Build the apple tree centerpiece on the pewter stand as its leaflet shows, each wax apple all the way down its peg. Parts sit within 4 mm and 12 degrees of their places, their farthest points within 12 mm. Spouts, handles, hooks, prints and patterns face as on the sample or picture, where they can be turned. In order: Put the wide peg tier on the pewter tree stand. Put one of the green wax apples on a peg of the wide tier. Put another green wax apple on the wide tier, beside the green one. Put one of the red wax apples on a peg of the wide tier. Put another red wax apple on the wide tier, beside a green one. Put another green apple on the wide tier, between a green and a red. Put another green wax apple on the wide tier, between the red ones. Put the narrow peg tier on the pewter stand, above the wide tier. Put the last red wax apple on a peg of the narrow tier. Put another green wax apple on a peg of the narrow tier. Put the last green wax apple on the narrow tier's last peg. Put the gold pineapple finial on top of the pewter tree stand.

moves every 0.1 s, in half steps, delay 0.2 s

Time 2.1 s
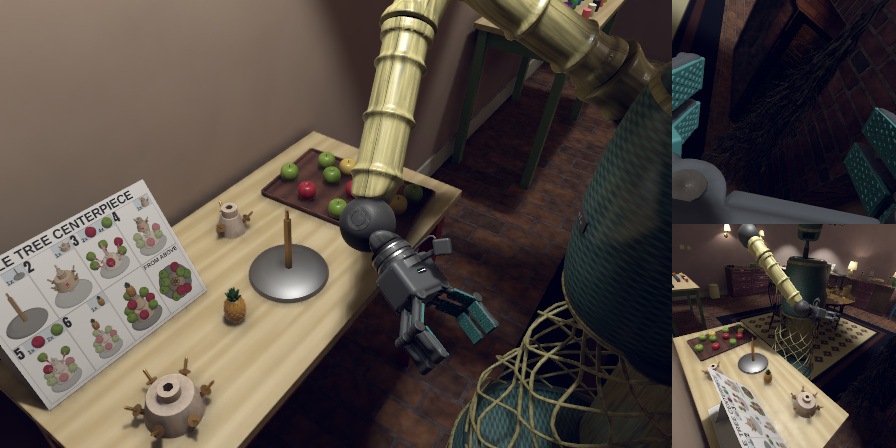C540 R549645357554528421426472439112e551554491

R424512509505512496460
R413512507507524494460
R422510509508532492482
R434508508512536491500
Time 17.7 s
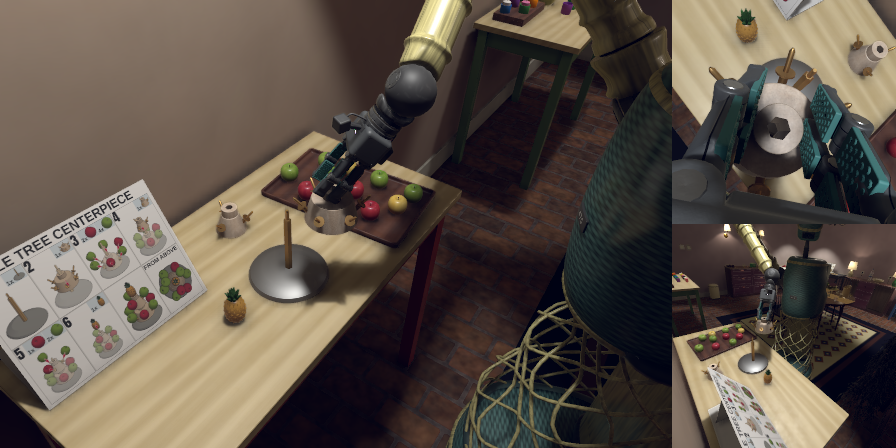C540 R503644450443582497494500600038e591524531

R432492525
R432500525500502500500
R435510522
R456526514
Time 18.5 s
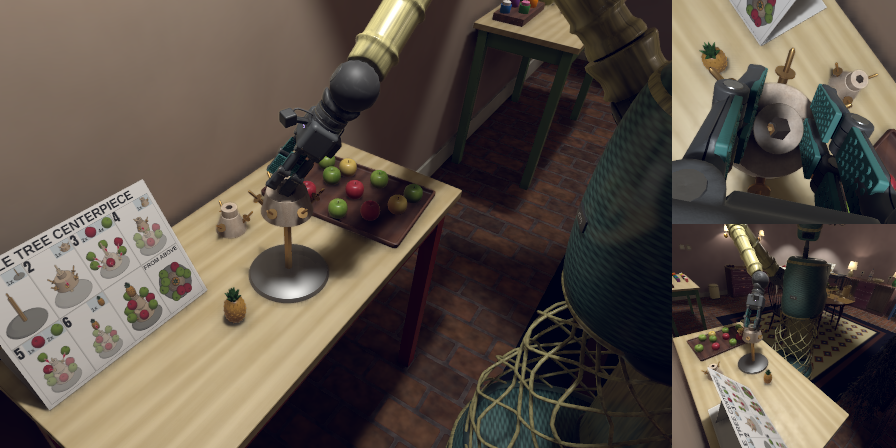C540 R480648459443582497496500600038e582533532

R502528499
R501524498
R502520499
R500512500
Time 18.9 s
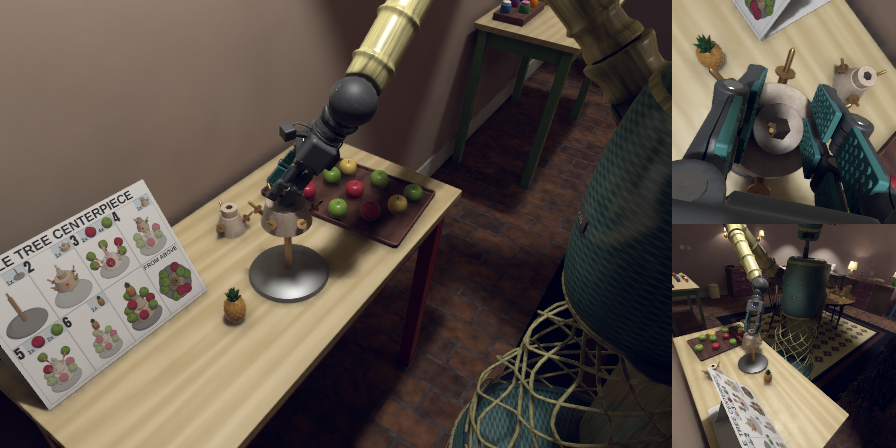C540 R480655459443582497495500600038e578536531

R500504500
hold
hold
R502522499
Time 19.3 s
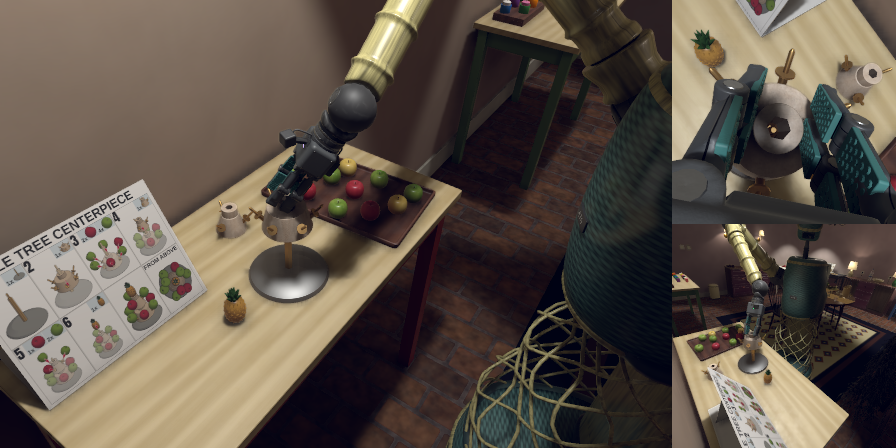C540 R480657459443582497496500600038e577537531

R502544499
R499562498
R499568498
R500574500
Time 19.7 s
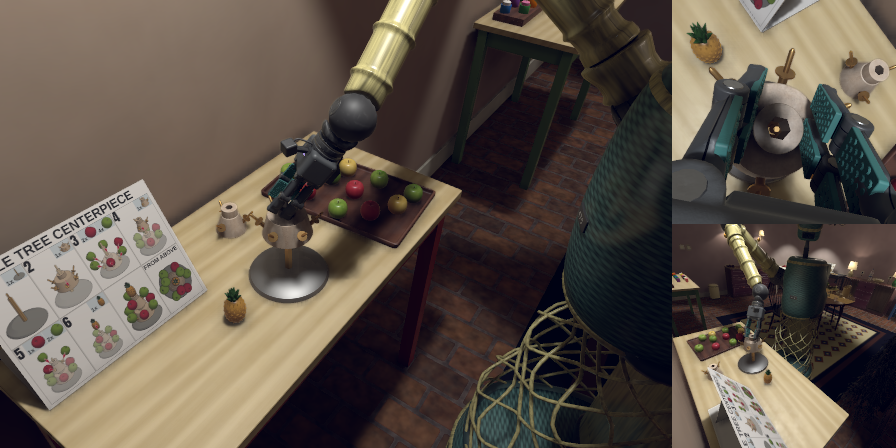C540 R481664459443582498496500600038e574540531

R498576499
R498572499
R498564499e472540497
R498552499e481530497
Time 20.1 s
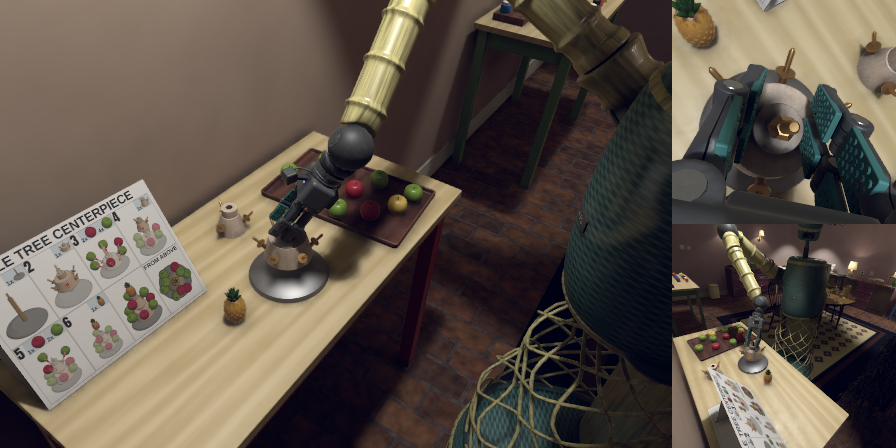C540 R481680459443582498496500600038e566550532

R498534499e489518499
R498518499e496508499
Re498504499
hold
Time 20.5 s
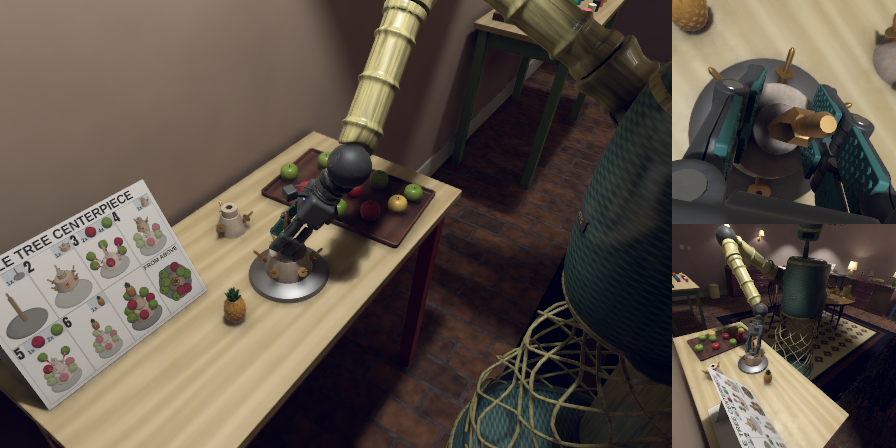C540 R481688459443582498496500600038e562558532

hold
R498502501
hold
hold
hold
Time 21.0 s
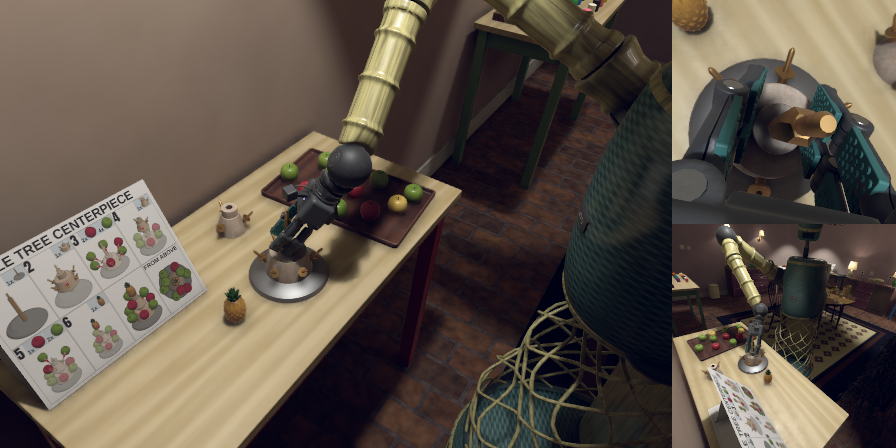C540 R481688459443582498496500600038e562558532

R500500500
hold
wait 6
R500502500500500500518
hold
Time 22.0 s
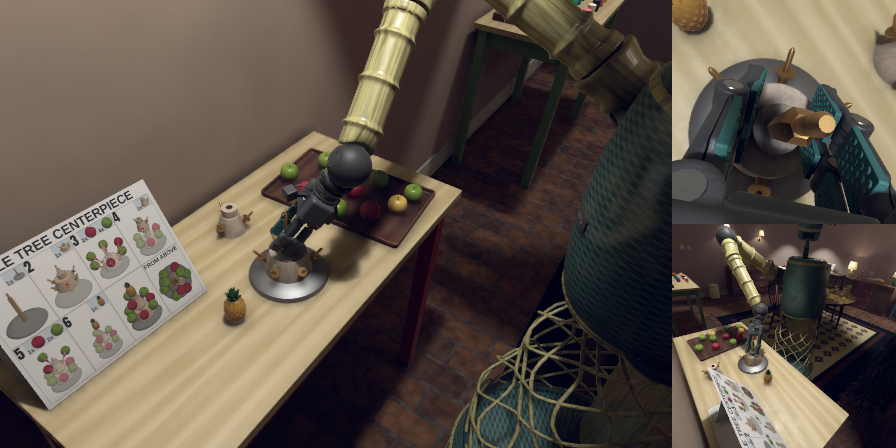C540 R481688459443582498496500600038e562558532

hold
hold
hold
R501506498
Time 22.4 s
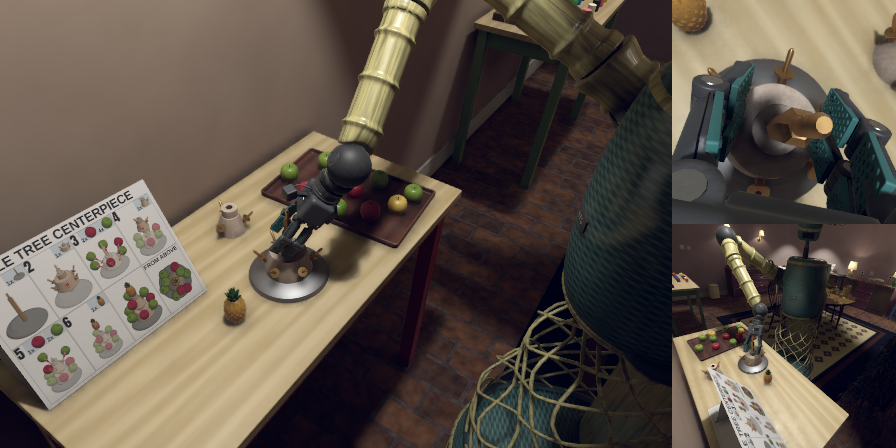C540 R480688459443582498496500600056e562558532

R506508498
R518496499
R534480501
R551460513501502502500
R562450529500506500500
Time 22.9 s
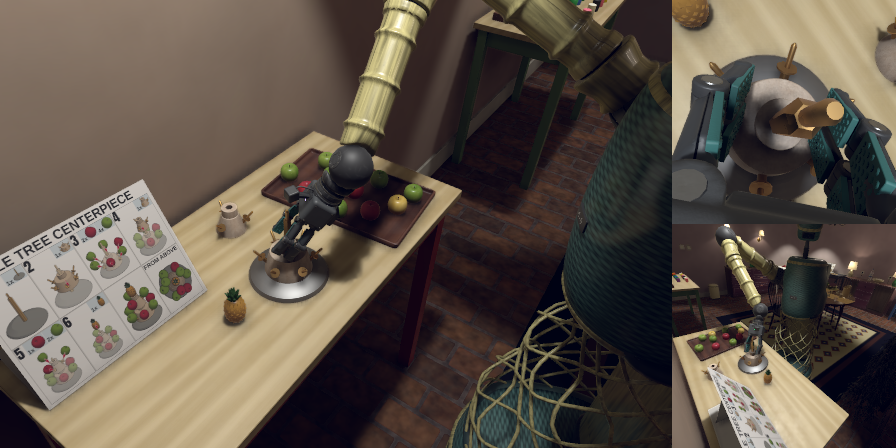C540 R482688459443582498496500600056e562558533

R555448551499508498500
R540456572499512498500
R524468589499514496500
R512480598501514496500
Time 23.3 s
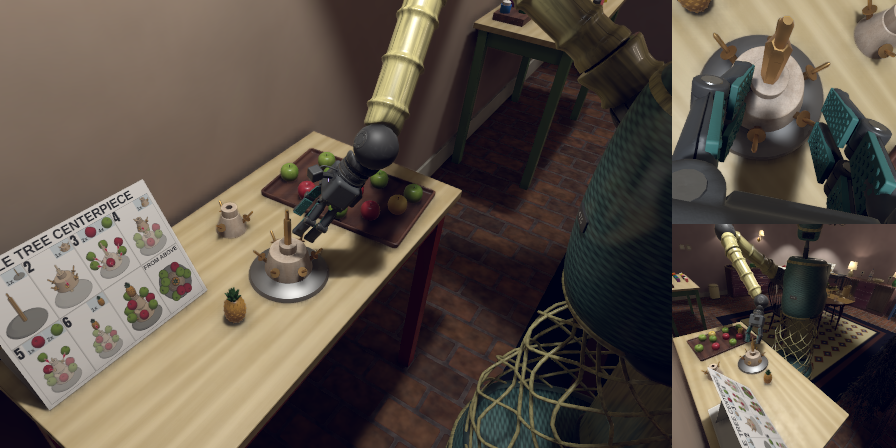C540 R494678465443582500499500600056e573549541

R503490603501514496500e558480544
R498498600501514498500e551488542
R495504601499512498500e549494543
R491508602499512498500e544500540
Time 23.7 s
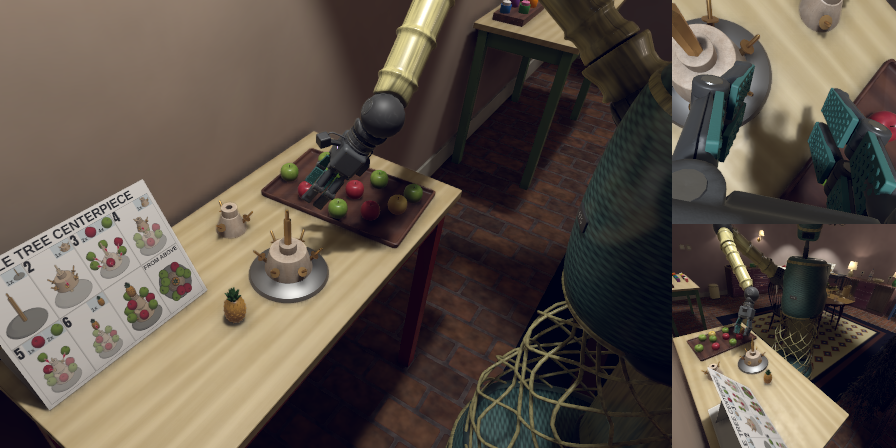C540 R498672486445583505509500600056e586545552

R489510603501514498500e539502535
R488512599501514496500
R483516598501514498500
R481522597499514498500
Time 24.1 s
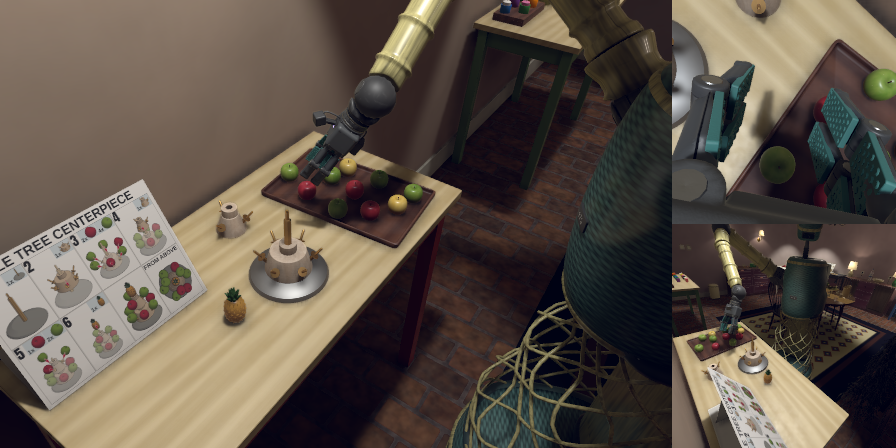C540 R496673508447584510519501598056e595546562

R476530594499514498500
R470538589501514498500
R465550576501510498500
R466560565499508498500
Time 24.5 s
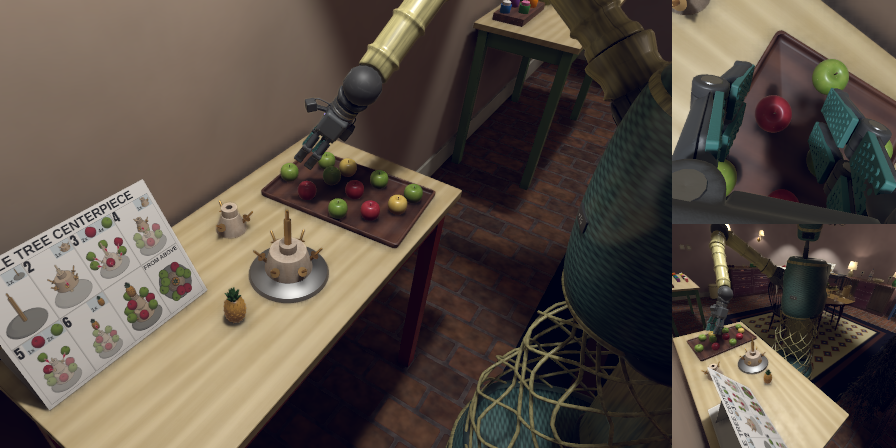C540 R492678530450585514529501596056e599550568

R473560545500506500500
R482552524
R489532505
hold
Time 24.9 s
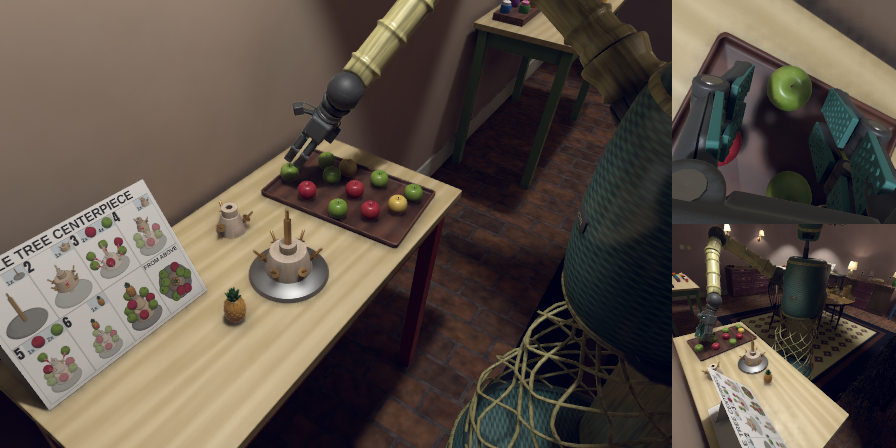C540 R485690545452586517535501594056e594559570

R501500498
hold
R500504500
R494516502
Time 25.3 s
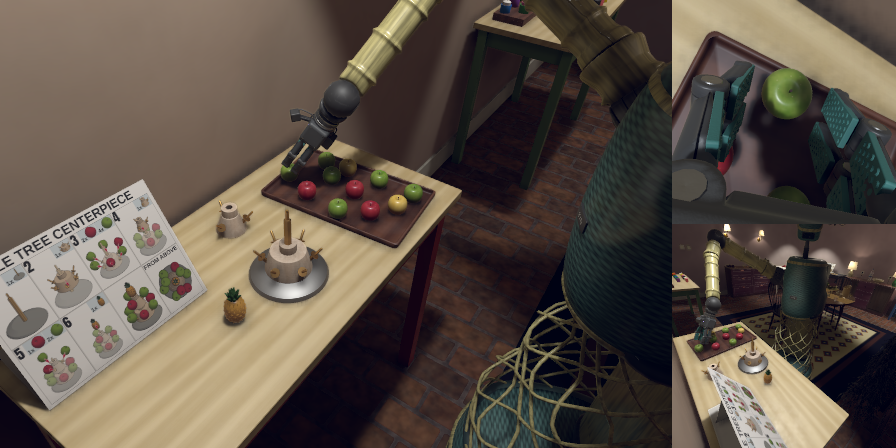C540 R484694546452586518535500594056e592562570

R491530507
R488542509
R484544509
R481538507
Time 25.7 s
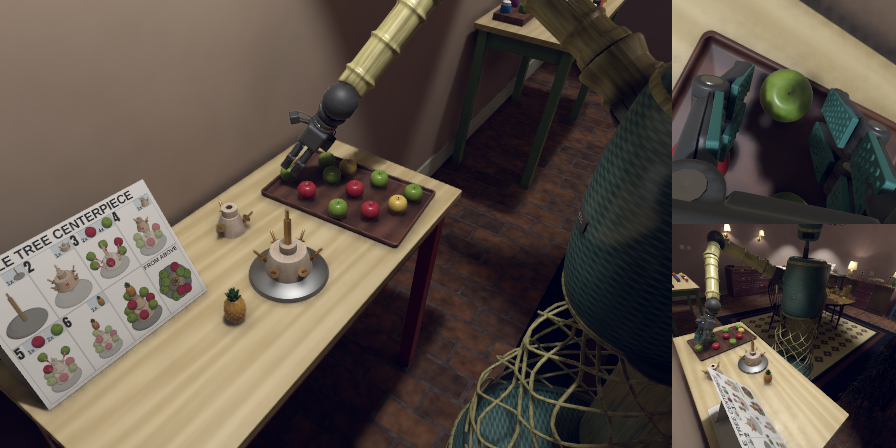C540 R483697546452586518535500594056e590564571

R485528504
R492516502
hold
hold
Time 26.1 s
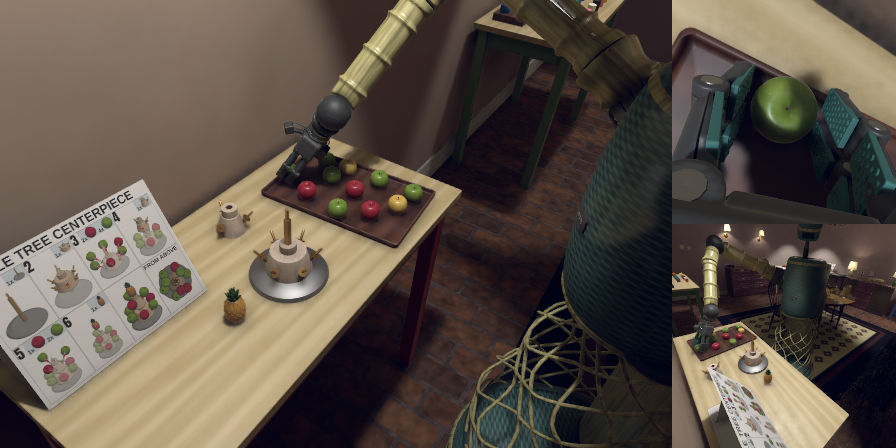C540 R479705548452586518535500594056e585570570

hold
hold
hold
R499502498500500500480
hold
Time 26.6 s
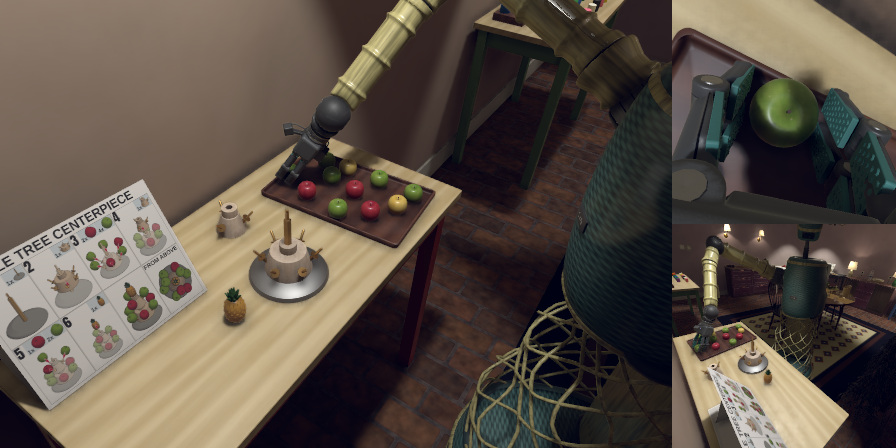C540 R479705548452586518535500594056e585571570

hold
hold
R502500499
hold
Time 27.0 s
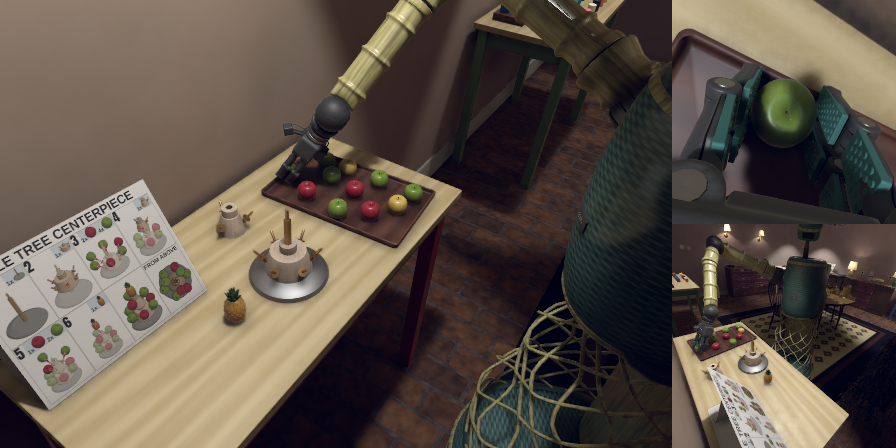C540 R479705548452586518535500594044e585571570

R500488500
R499464498
R496440486502500499500
R489424461503500497500
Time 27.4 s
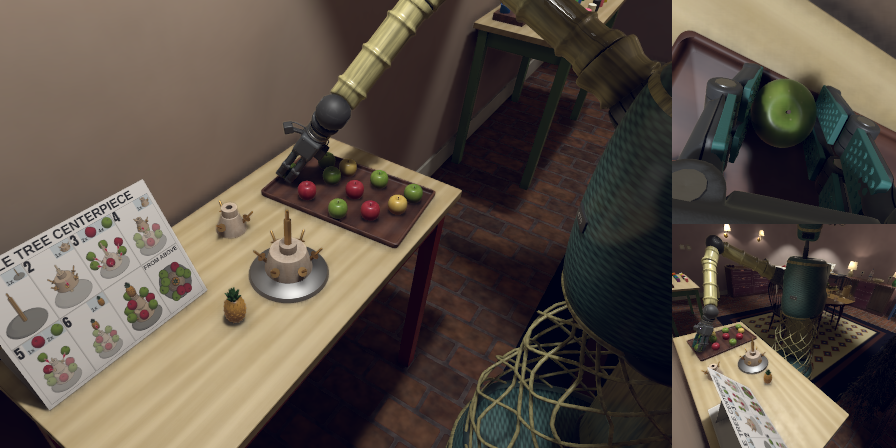C540 R479703549452586518535500594044e586570570

R481426437509498495500
R475438418512496492500
R474454405516494489500
R476466399518492489500
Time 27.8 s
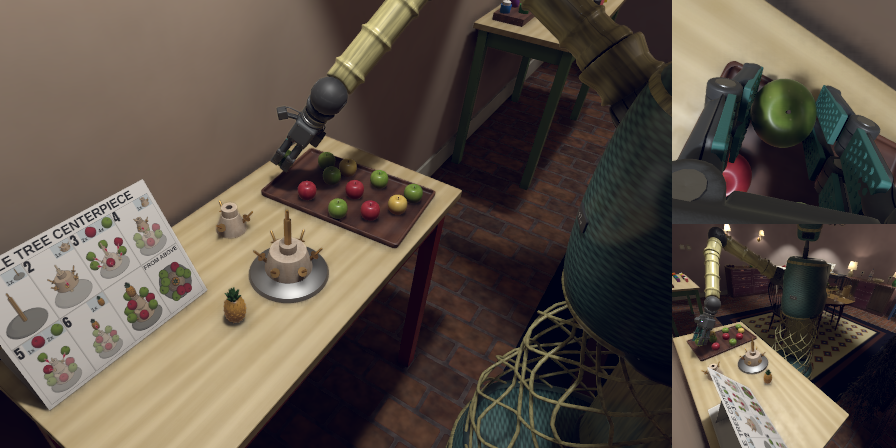C540 R476688539453586521534496594044e586559564

R482476395518494489500
R485480394518494489500
R489484393518492489500
R491488392518492489500e455480398
